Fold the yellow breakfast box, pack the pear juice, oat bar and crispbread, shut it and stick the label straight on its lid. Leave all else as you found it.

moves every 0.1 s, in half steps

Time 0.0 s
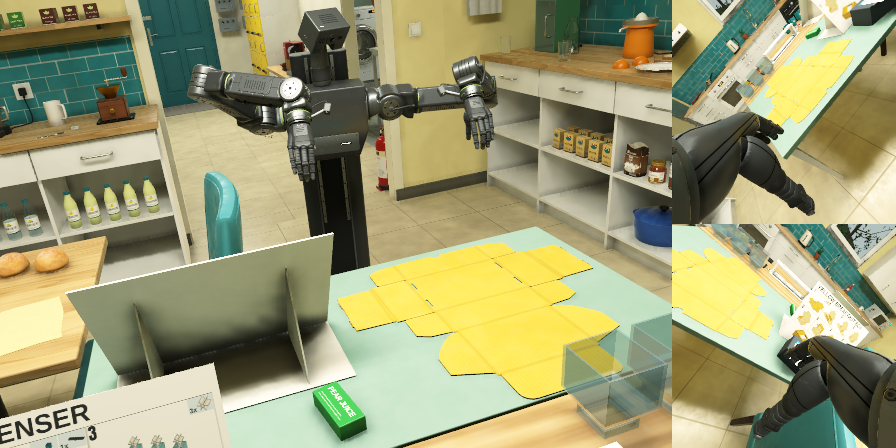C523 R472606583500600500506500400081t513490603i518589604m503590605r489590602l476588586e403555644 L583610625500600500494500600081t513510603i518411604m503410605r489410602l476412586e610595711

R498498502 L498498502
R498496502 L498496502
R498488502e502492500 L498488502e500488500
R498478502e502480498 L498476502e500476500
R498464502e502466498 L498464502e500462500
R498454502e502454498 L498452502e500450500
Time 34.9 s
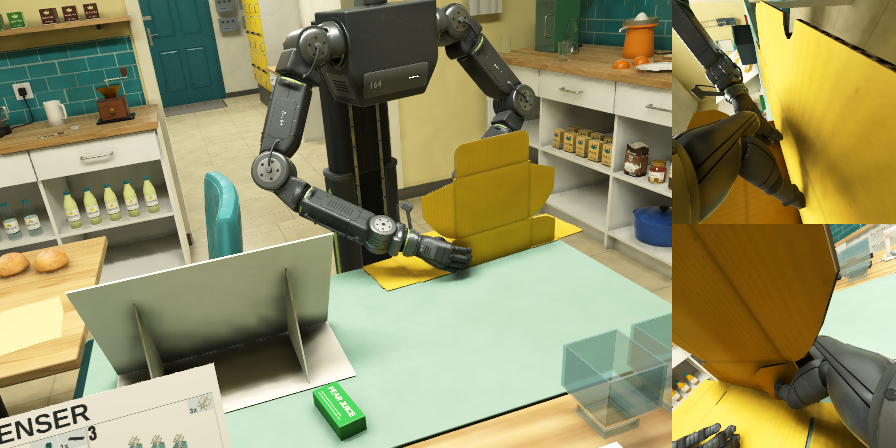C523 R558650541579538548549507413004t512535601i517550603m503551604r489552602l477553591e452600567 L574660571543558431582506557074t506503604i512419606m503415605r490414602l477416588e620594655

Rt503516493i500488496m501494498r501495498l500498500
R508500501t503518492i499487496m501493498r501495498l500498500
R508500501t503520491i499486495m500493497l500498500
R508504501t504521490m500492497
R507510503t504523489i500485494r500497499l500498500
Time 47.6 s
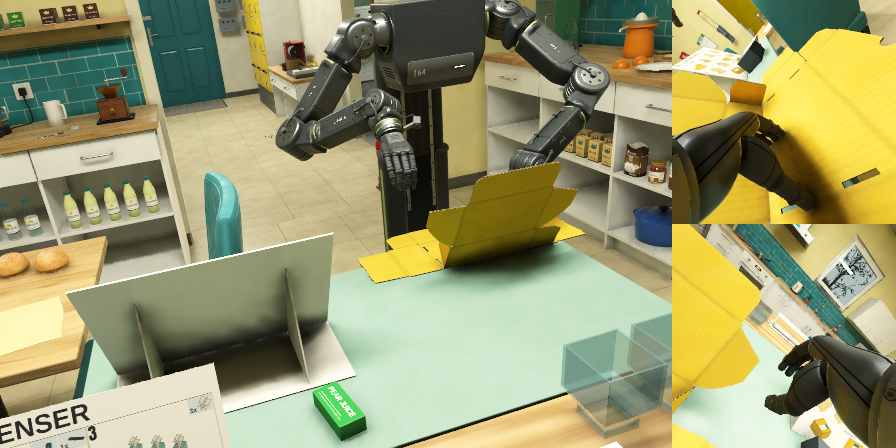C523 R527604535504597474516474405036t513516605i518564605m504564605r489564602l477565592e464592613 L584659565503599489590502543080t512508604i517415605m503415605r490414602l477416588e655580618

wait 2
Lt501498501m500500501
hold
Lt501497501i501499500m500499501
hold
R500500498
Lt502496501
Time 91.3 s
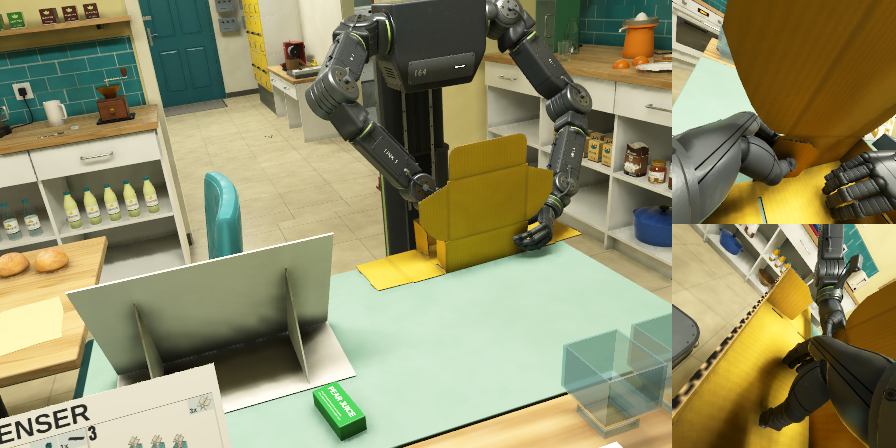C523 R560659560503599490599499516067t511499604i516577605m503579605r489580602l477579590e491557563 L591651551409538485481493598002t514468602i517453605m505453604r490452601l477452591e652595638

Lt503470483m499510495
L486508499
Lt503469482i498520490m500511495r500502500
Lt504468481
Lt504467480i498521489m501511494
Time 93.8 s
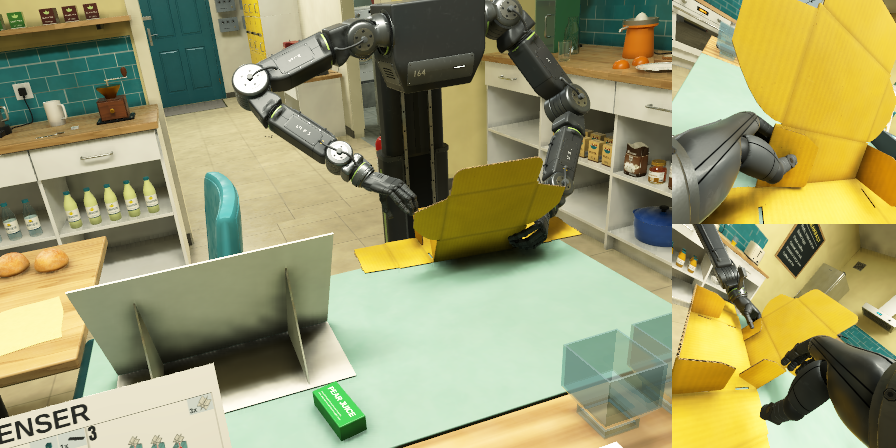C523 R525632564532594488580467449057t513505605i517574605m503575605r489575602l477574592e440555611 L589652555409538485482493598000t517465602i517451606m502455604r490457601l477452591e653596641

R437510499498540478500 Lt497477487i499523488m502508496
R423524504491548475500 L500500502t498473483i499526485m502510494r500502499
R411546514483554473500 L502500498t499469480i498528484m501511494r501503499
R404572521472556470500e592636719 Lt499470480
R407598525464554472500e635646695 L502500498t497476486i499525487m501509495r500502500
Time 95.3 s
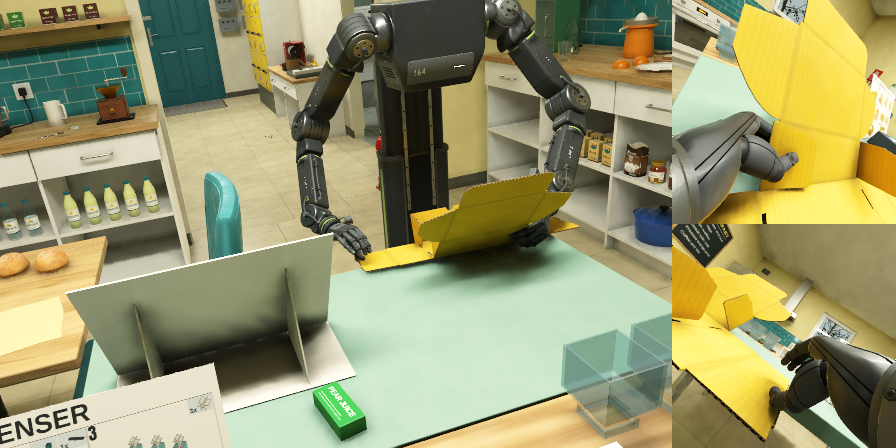C523 R499659564543569442530428437037t514525602i517574605m503575605r489575602l477575592e470596656 L590650555408537486482493598000t520464601i517450606m504456603r490462599l477452591e653595640

Rt497456497 Lt500469478i499527486
Rt498454495
Rt499452492 Lm500506497
Rt500455492 Lt493471479m500502499
Rt499468491 Lt491471480i500519489m500501500
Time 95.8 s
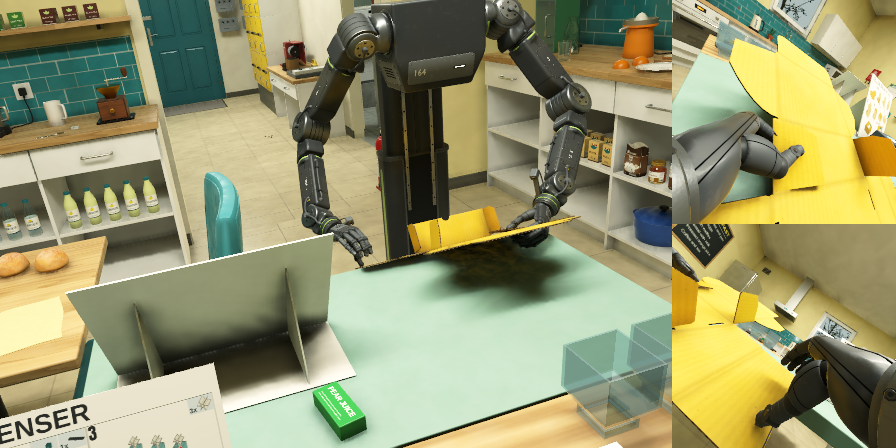C523 R500660564543570442531429437074t515488603i517574605m503575605r489575602l477575592e471597655 L590651556408536487483493598000t532462599i516460602m504463599r490462599l477452591e653595640

Rt499491495
Rt498501500 Lt489469480i500517491m500503500
Rt498506501
Rt499511503
Rt499514503 Lt488468479i499518491m501502500
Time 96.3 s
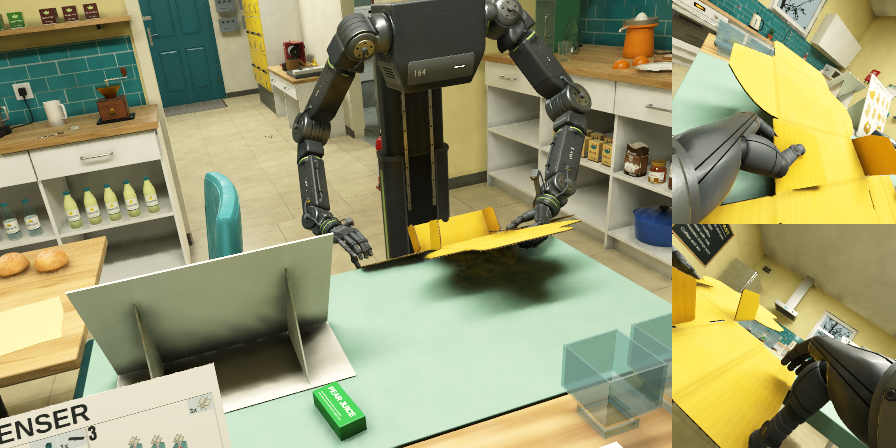C523 R500661564543570443531429436080t514482599i517574605m503575605r489575602l477575592e471597655 L590651556407535487484492598000t533462599i516461602m504466600r490462599l477452591e653595640

Rt499513503
hold
Rt498507501 Lt488467478i499519490m500501499
R504500491t496507500
R505480495t495507500
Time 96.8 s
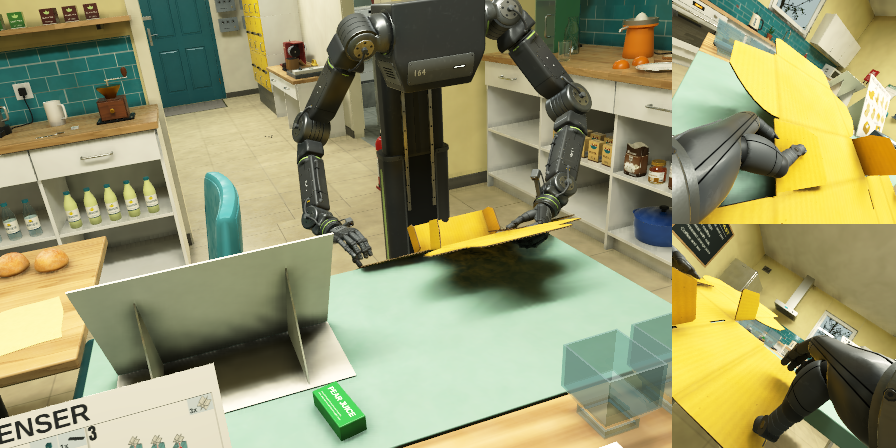C523 R500661564543570443531429436069t515493601i517574605m503575605r489575602l477575592e471597655 L590651556407535488484492598000t534463600i517462603m504467599r490462599l477452591e653595640

R504458499t494507500
R502440502
R501428506t498503501 Li499519488
R501424508t500502501
R501422508t501503501 Lt488470480i499518489
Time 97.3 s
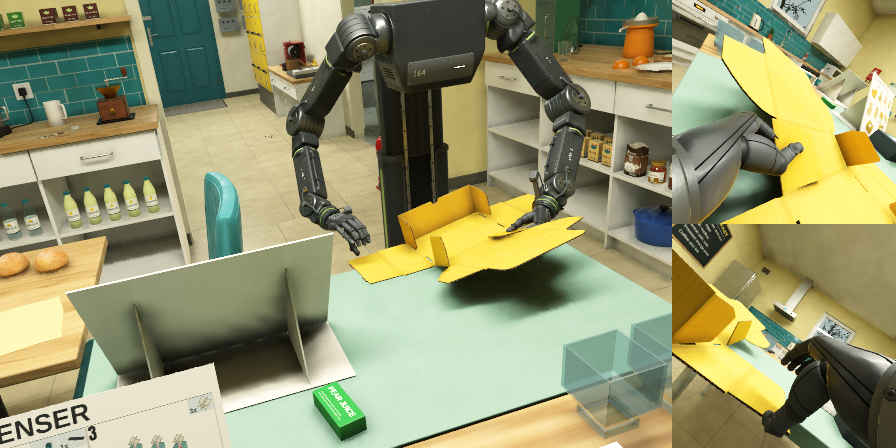C523 R499651565543570442530429437062t509500602i517574605m503575605r489575602l477575592e466591661 L589652555408537487483493598000t532459599i517462603m504467599r490462599l477452591e653596640

R501422508t503503502 Lt488474485i499517491m500500501r500500501
R501424506t503503502 Lt486481491i499513494m500498502r500499501
R503444504 Lt485485494i499511495m500497503l500499500
R503466504 Lt485484493m500498502
Lt484487495i499510495m500498501r500499501
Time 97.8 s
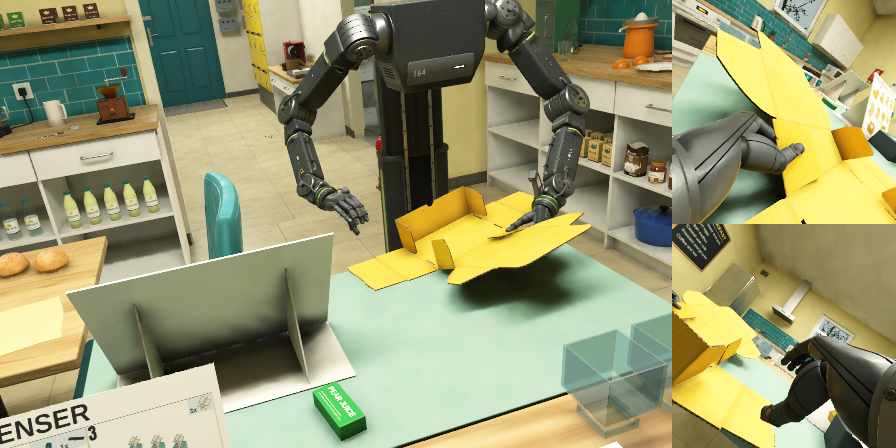C523 R499638566543569442530429437058t512504604i517574605m503575605r489575602l477575592e461585665 L589652555408537486482493598000t533460600i518460604m504465602r490461600l477451591e652596641

Li498510496
hold
hold
hold
L503500491500504498500t487482491i501515493m500502500r500501499
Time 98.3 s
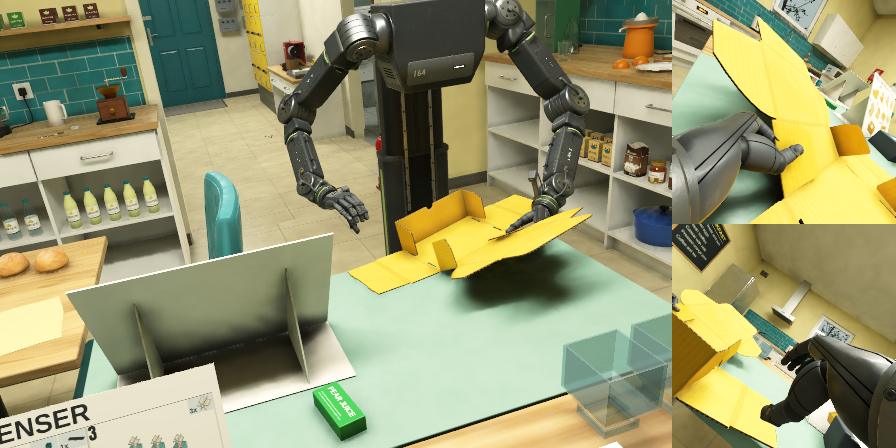C523 R499637566543569442530428437058t512504604i517574605m503575605r489575602l477575592e461584665 L589652555408537486482493598000t531460601i515459605m504464602r490460601l477451591e652596641

R506498499502498502500t500498500i500502500m500502500r500502500l500503499 L505500483500508498500t487478488i500517491m500503499r500502499
R535484494518488511500t500495500i500505500m500505500r500505500l500506498 L508500476500512500500t488475485i500519490m500504498
R571468489537476524500 L509500472500512498500t489472481i499521488m500504497r500502499
R599454488549464534500 L509500472502514498500t489469478i498522487
R612452492550458540500 L509500472502514498500t489469476i498523486
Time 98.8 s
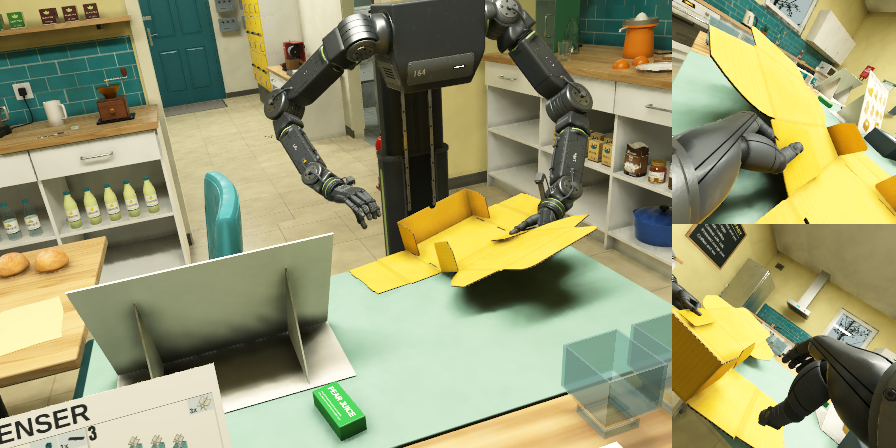C523 R508634564542580457543441431067t512500604i517579605m503579605r489580602l477580590e450577656 L590652551407537492489493599000t532458600i517460605m504469599r490463600l477451591e651594634

R608460499542458539500 L510498474502512498500t489469477
R594470503531460537500 L510498476500510498500
R578476506523462535500 L508498478500510498500
R566480506514458534500e507440348 L507498481500510498500
R560484507506454533500 L509498480502510498500
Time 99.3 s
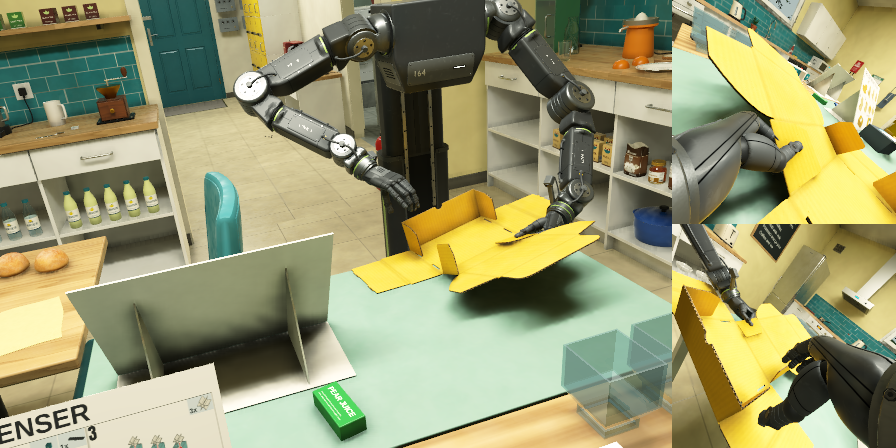C523 R527629565528595485572469438068t512499604i517579605m503579605r489580602l477580590e440559616 L592652546407536500497493600000t533457599i517460605m504469599r490463600l477451591e649591626

R563488509502444532500 L505498485
R569490512499434531500 L504498489499504496500
R579490510497426529500 L501500496
R589492508495422527500
R602500490492420526500
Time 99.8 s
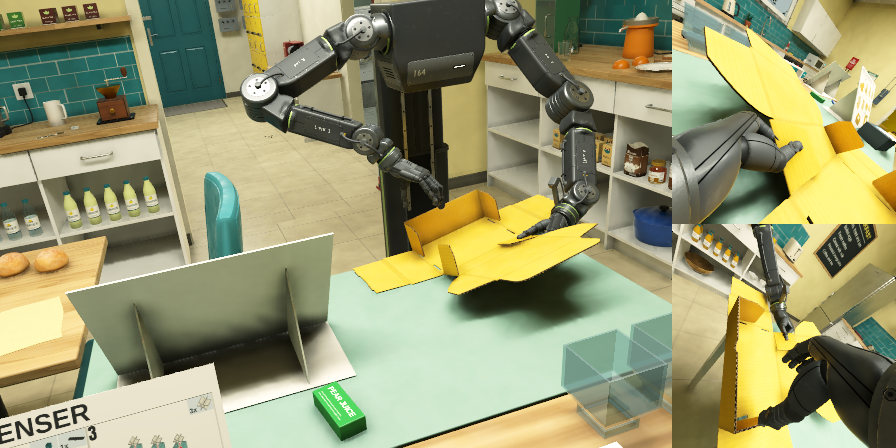C523 R540628566511599493595488473068t512499604i517579605m503579605r489580602l477580590e447561599 L592652544407537503501493600000t533457599i517461604m504469599r490463600l477451591e647590623

R612508466490422524500
R593510461491440518500
R560504473
hold
hold
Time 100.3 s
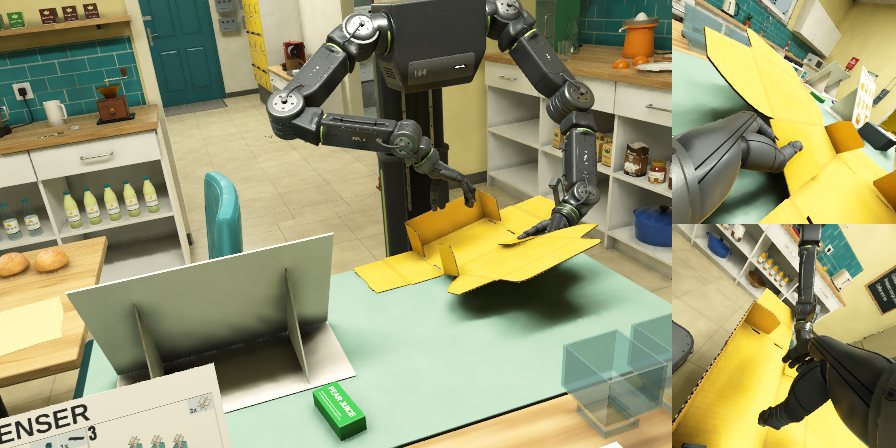C523 R555629560502600491600499509068t512499604i517579605m503579605r489580602l477580590e463569584 L593652544407537503501493600000t533457599i517461604m504469599r490463600l477451591e647590623

hold
hold
hold
hold
L500500502
